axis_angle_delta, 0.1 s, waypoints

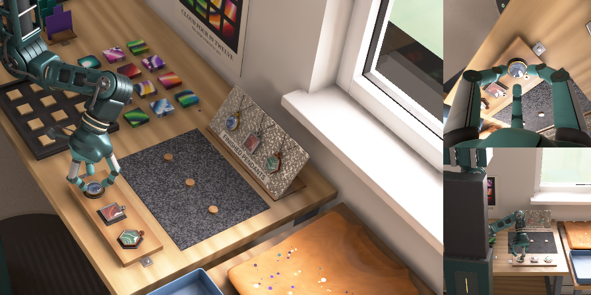R 144 -244 54, 0 1 -100, 93 38 0, 39, tips 0 -28 153, 25 14 153, -24 14 153. Base. Camera -185 -1383 1300, 36 62 -69, 90 -44 7

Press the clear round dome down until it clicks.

position: 0.1 0.1 -0.2; rotation: -0.62 -0.10 0.77 0.8; gripper: 0.9; thumb: 0.0 1.7 0.0; index: -1.5 -0.9 0.0; middle: 1.4 -0.9 0.0
base: 0.0 0.0 0.0
